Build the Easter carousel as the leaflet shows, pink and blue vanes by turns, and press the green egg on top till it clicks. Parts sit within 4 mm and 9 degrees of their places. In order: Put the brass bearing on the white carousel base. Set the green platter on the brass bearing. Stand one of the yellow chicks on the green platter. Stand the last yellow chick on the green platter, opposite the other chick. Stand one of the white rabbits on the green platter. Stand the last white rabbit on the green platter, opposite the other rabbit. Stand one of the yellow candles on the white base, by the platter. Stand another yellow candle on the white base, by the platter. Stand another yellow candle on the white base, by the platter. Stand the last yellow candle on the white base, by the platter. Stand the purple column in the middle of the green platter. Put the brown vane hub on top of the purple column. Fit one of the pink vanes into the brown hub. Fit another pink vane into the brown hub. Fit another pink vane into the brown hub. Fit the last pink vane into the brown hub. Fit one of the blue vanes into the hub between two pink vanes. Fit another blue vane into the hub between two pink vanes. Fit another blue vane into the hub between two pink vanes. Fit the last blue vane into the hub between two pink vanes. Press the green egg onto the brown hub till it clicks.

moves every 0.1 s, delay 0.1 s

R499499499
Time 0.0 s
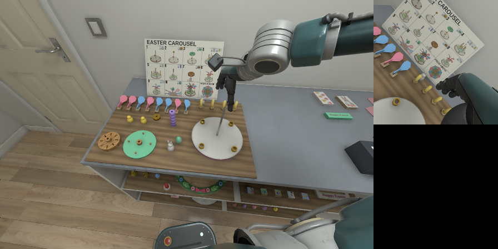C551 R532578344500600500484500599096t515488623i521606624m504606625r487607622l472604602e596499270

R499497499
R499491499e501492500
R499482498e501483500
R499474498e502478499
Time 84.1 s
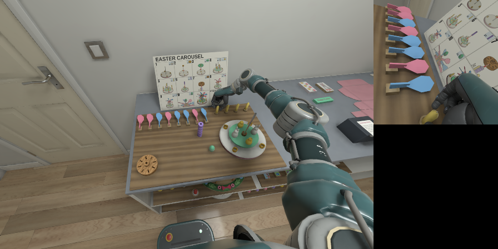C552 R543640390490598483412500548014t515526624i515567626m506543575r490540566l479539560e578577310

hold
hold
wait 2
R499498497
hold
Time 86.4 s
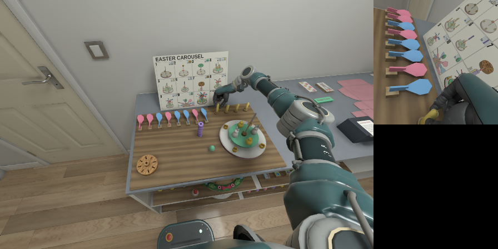C552 R544634389491598483412500548002t515534624i516557626m506544568r490540560l479539554e584573308

R509478460
R510485450m500500497r500501498l500501498
R511489446
R510492449m500500497r499501499l500501499
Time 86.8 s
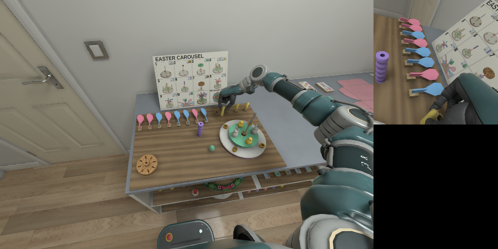C552 R547627373491598483412500548002t515534624i516557626m507544566r491540558l479540552e598570298

R507502463e522493474
R503512479m500501498r500501499l500501499
R500512492
hold
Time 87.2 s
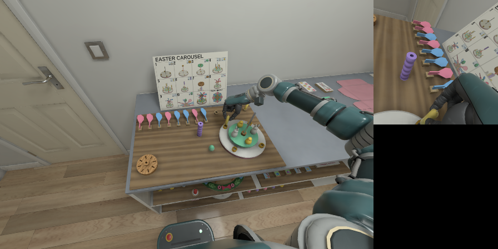C552 R550629361491598483412500548002t515534624i516557626m507545563r490541557l478541551e609567287

Rr499501499
hold
hold
R500500499
R501502500
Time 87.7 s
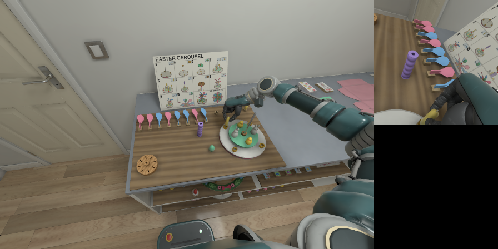C552 R550630360491598483412500548002t515534624i516557626m507545563r490542556l478541551e609568286

R500504500
R499505500
R499505499
R499505499
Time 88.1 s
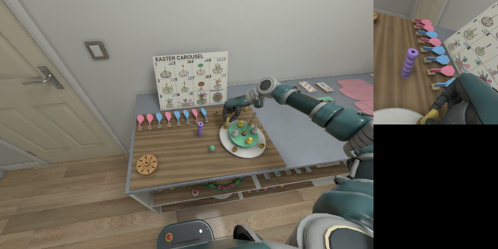C552 R550632361491598483412500548002t515534624i516557626m507545563r489542556l478541551e608569286

R499505499
R499505499
R500505498
R499504498
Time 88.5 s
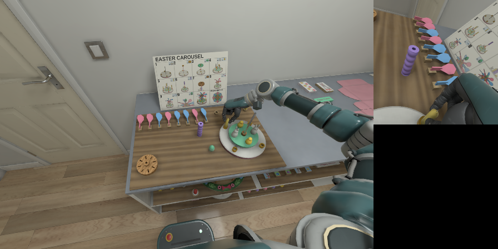C552 R551634361490598483412500548002t515534624i516557626m507545563r489542556l478541551e608569287

R499502498
hold
hold
Rt502511497i502490497r500501500
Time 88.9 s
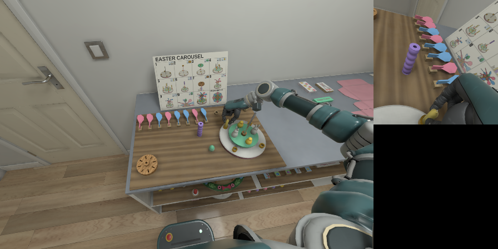C552 R551635361490598483412500548002t515534624i516557626m507545563r489542556l478541551e608570287

Rt501505499i501495499
Rt500499500i499500500r500499500
Ri500501500r500499500
Rt500498500i500501500
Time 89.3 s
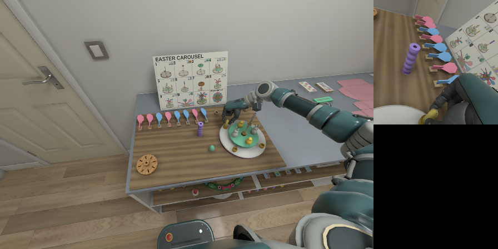C552 R551635361490598483412500548004t515532625i516559626m507545563r490542556l478541551e608570286

Rt500498500i500502500
Rt500496499i499504499
Rt500494500i499508499m500499505r500500503l500500503
Rt500496500m500499504r500499504l500499503
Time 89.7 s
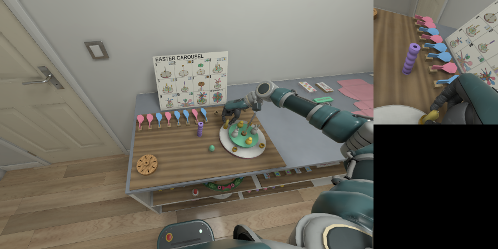C552 R551635361490598483412500548009t515529624i516562626m507545563r490542556l478541551e608570287

Rm500499507r500499507l501498506
R499499499l501499503
R499490499m500501504r500499504l500500503
R499477500m500500502r500500502l500500502
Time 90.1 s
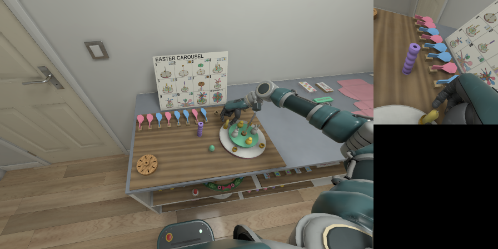C552 R551635361491598483412500548015t515526624i515568625m507543570r490541563l479540557e608569286

R501471507501506499500m499500502r500500502
R504475518503513498500m499500502
R508486532505521496500m500500502l501500501
R510497543507528494500m500500502
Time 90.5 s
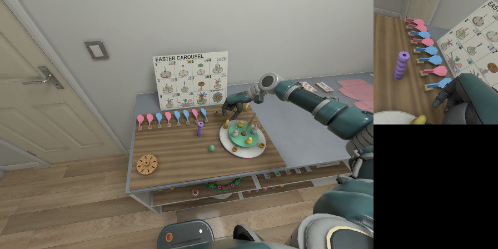C552 R552625366490599486419500558015t515526624i515568625m506544573r490540566l478540559e608566287

R511504548507531492500e490495514
R511505549507532492500
R508508539506525493500
R504514523504516495500
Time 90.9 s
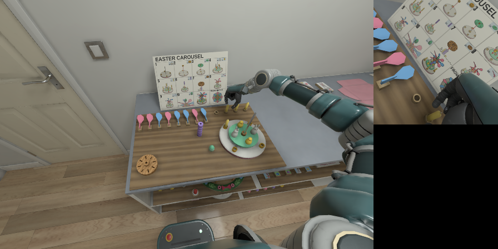C552 R556626384496600497447501584015t515526624i515568625m506543574r490540566l479540559e605565292

R502512510502508497500
R501506502
hold
R499500498
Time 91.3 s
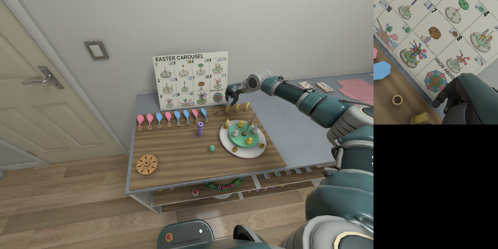C552 R558630391500600500460500592015t515526624i515568625m506543574r490540566l479540559e602566295

hold
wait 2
R499500499
hold
hold
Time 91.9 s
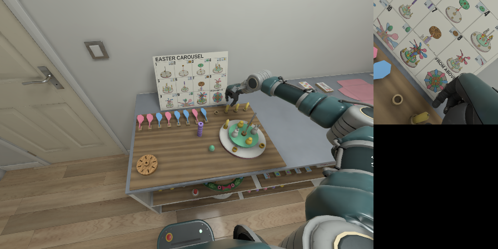C552 R558631391500600500460500592015t515526624i515568625m506543574r490540566l479540559e602566295

hold
R498509501
R498518503
R498522502
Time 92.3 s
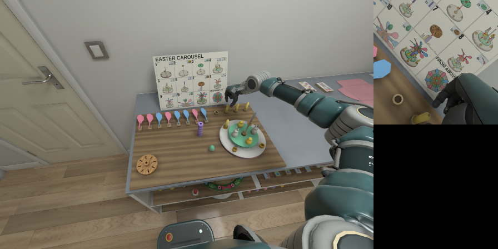C552 R558634392500600500460500592015t515526624i515568625m506543574r490540566l479540559e600568297

R498519500
R499511498
R499503498
hold
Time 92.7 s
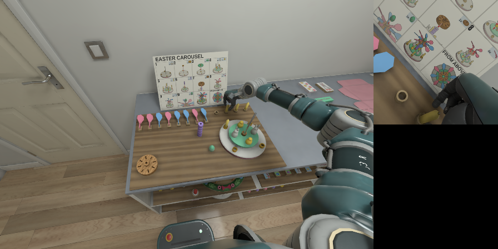C552 R558640392500600500460500592015t515526624i515568625m506543574r490540566l479540559e599570297

hold
Rt500505500i500496500
hold
Rt500505500i500495500
Rt500504500i500495500
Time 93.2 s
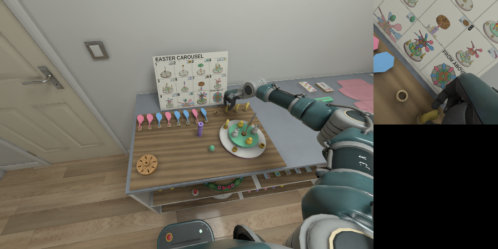C552 R558640392500600500460500592008t515531624i515564625m506543574r490540566l479540559e599570297

Rt500504500i500495500
Rt500504500i500495500
Rt500505500i501495500
Rt500503499i500497499
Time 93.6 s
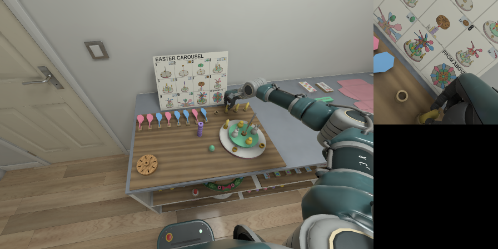C552 R558640392500600500460500592003t515534625i516560626m506543574r490540566l479540559e599570297

Rt501507497i501493497m500500498r500500498l500500499
Rt501511496i502489496m500500497r500500497l500500497
R499495498m500500497
R499486498t501511497m500500497r500500497l501500498
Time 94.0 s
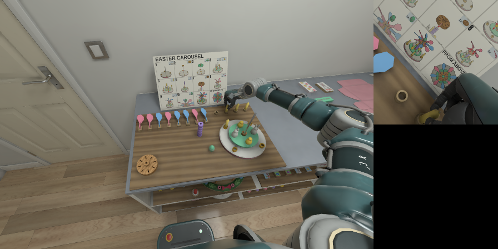C552 R558640392500600500460500592002t515535624i516559625m506544572r490540564l479540557e599570297

R496475493m500500497r500500497l501501498
R490468483500501500500m500500497l501501498e511485492
R482466470500502500500m500500497r500500497l500500498e516481486
R475469458500503500500m500500497l500500498
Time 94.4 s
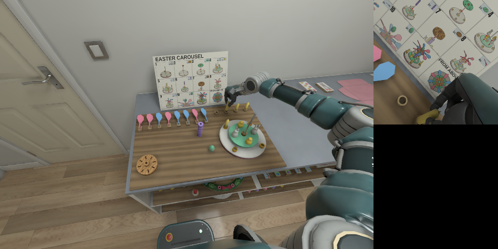C552 R555630388500600500461500592001t515535624i516559625m506544568r490540561l479541554e602566294

R472473450499503500500
R473476447499503500500m500500497r500501498l500501498
R479481444499503500500
R489489440499503500500
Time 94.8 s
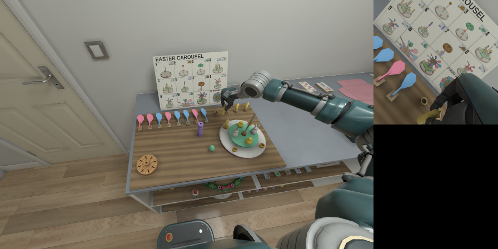C552 R544618365500600501465500594001t515535624i516559625m506544565r490541558l478541552e611560284

R501498439499503500500t502511496m500501498r500501499l500501499
R513508440499503500500
R521515442499503500500
R525519444499503500500t502510497r499501499
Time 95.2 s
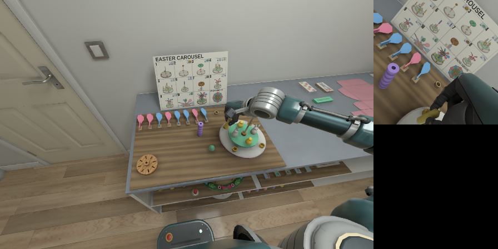C552 R549620341500600500470500595002t515535624i516559625m506545563r490542557l478542551e620558266

R521521455
R513524471500501500500
R506521486500501500500
R501512495
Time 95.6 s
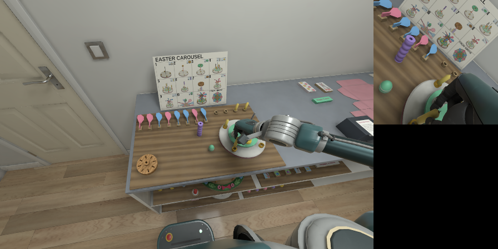C552 R555628328500600501472499596002t515535624i516559625m506545563r489542556l478542551e623556255

R499503499499500500500
hold
hold
hold
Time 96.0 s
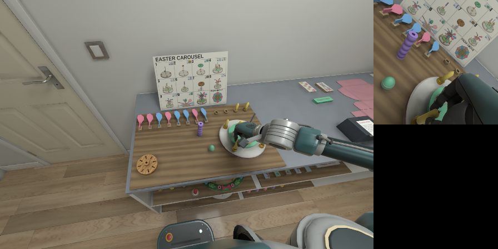C552 R555630328500600500472500596002t515535624i516559625m506545563r489542556l478542551e623556254

R500500499
R501501499
R501502499
R500504499
R499505499
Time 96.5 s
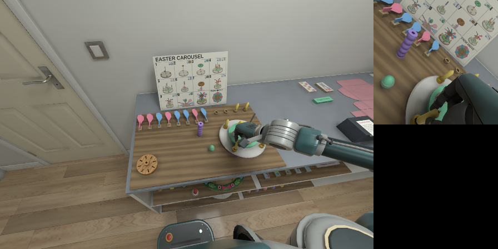C552 R556631328500600500472500596002t515535624i516559625m506545563r489542556l478542551e623556254

R499506499
R499505499
R499505499
R499505499
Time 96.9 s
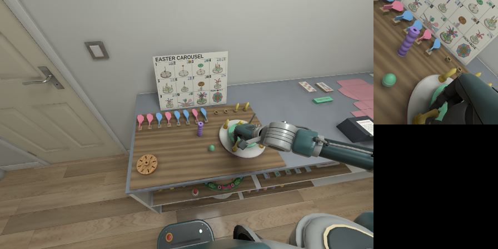C552 R556633328500600500472500596002t515535624i516559625m506545563r489542556l478542551e623556255

R499506499
hold
hold
R499500498t501509498
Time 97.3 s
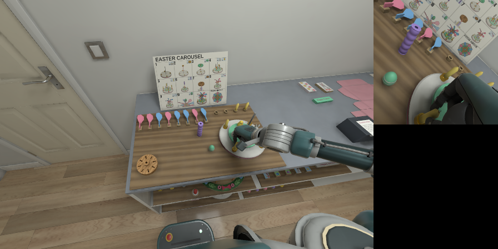C552 R556635328500600500472500596002t515535624i516559625m506545563r489542556l478542551e623557256

Rt501504499i501496499
R499500499t500500499i500501500
Rt500499500
Rt500499500i499502500
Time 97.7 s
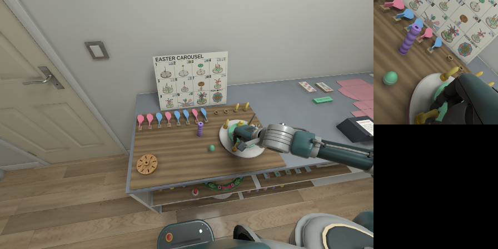C552 R556635328500600500472500596004t515533624i516560626m506545563r489542556l478542551e623557256

Rt500498500i499502500
Rt500496500i499504500
Rt500494500i500506500m500498503r500500503l501498503
Ri500505500m500499503r500499504l500499503
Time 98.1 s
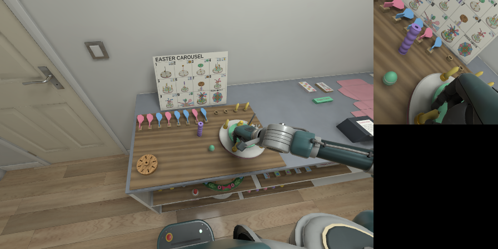C552 R556635328500600500472500596009t515530624i515563626m506545563r489542556l478542551e623557256

Rm500499507r500500505l501498505
Rr500499505l500499503
R499490499r500500503
R499476499m500500502r500500502l500500502
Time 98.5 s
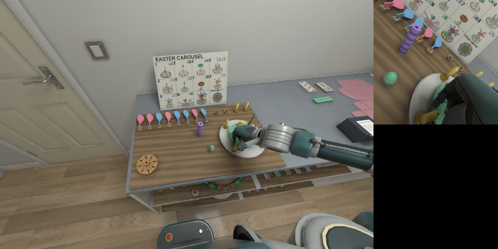C552 R556634328500600500472500596014t515527624i515568626m506543570r490541563l478540556e623556255

R492466501500499500500m500500502r500500502
R482463505500497500500m500500502
R470466515500494500500m500500502l501500501
R464470525500491500500m500500502r500499501
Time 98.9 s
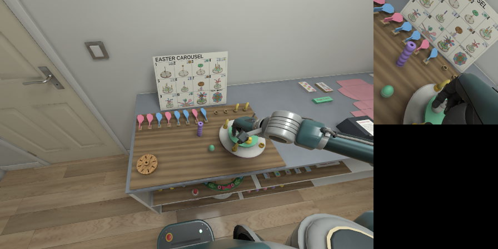C552 R549620331500600500468500595014t515527624i515568626m507543572r490541565l478540558e622556259

R478482537500489500500l500500501e490505536
R503496547500488500500m500501501e492501524
R522506551500488500500l500499501e494502516
R529511551501489500500e493503517
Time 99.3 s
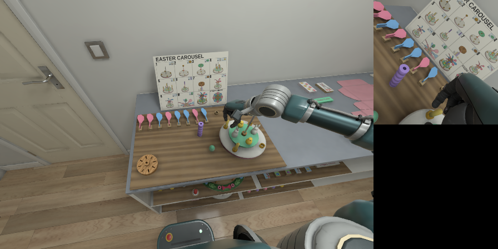C552 R548617349500600499452501588014t515527624i516568626m507544574r490540566l478539559e618558271

R530511551501490500500
R530510551501490500500
R529511550501490500500
R530511550501490500500
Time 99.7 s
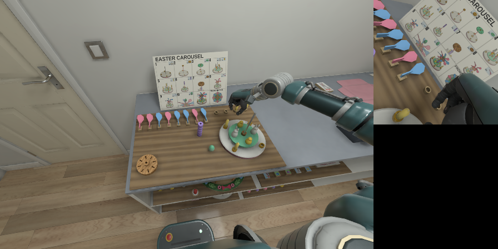C552 R559621368500600499441501581014t515527624i516568626m507544574r490540566l478539560e615559278

R529510549501490500500
R528511548501490499500
R522513538501492499500
R515517525501495499500
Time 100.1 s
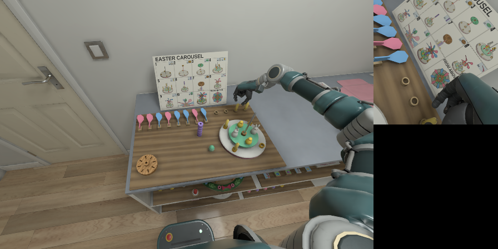C552 R571626390500600499430500571014t515527624i516568626m507544574r490540566l478539560e602566295

R508514511501497499500
R503506503
hold
hold
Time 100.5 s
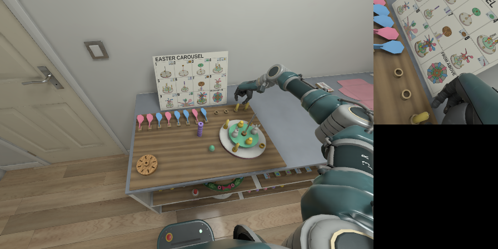C552 R574630394500600500428500569014t515527624i516568626m507544574r490540566l478539560e598569298

R499501499
R497509500
R495517502
R496521501
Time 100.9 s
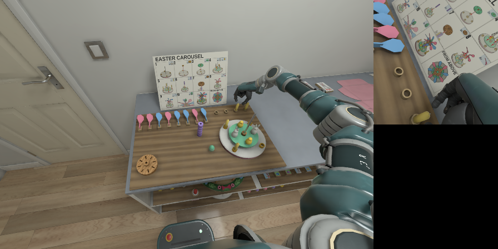C552 R573633394500600500428500569014t515527624i516568626m507544574r490540566l478539560e597569299

R498520500e491508506
R499512498
hold
hold
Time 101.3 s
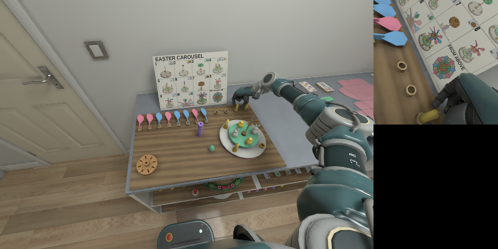C552 R573640395500600500428500569014t515527624i516568626m507544574r490540566l478539560e595572300

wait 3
Rt500504500i500495500
hold
Rt500504500i500494500
Rt500503500i500494500
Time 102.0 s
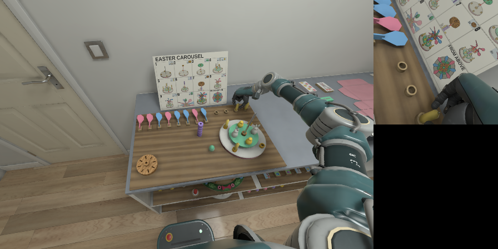C552 R573640395500600500428500569009t515529624i516564626m507544574r490540566l478539560e595572300

Rt500503500i501494500
Rt500503501i501494500
Rt500499500i500497499
Rt500504499i500494498
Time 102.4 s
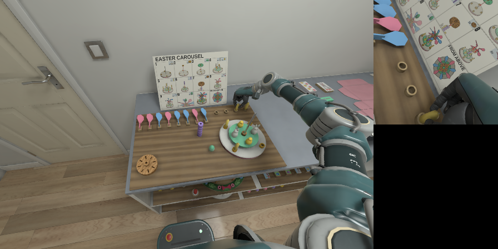C552 R573640395500600500428500569004t515532625i516558626m507544574r490540566l478539560e595572300

Rt500509497i501491497m500500497r500500497l501501498
Rt501513496i502490496
R499494499m500500497r500500497l501501497
R499485499t502513496i502489496m500500497r500500497
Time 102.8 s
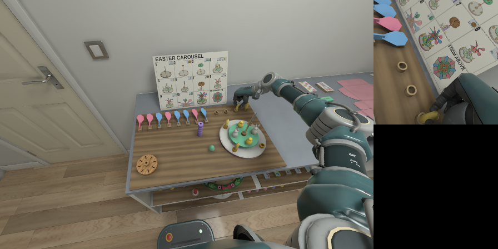C552 R573640395500600500428500569003t515533624i516557625m507544571r490540563l479540558e595572300

R503476493t502512497m500500497l501500498
R512471483m500500497r500500497l500500498
R523474470
R531479460m500500497r500501497l500500498
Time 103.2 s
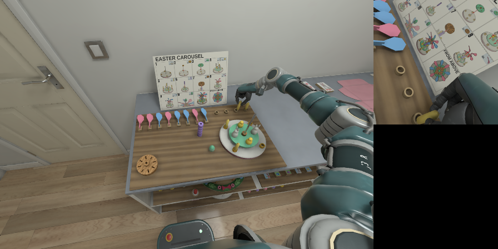C552 R576630390501600500428500569002t515533624i516557625m507544568r490540560l479540555e603567293

R535484454
R536486452m500500497r500501498l500501498
R533488450
R527489447
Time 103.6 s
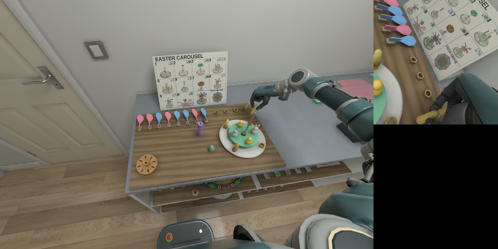C552 R591624372501600501428500569002t515533624i516557626m507544564r490541558l478541552e616562274

R515493443m500501498r500501499l500501499
R501498441
R489503441
R481507443r500501499
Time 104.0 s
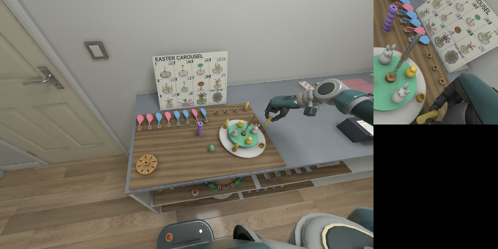C552 R595622349501600501428500569003t515533624i516557626m507545562r490542557l478542551e623554253

R481512453e504487467
R486518470e502496481
R493517486
R497510495
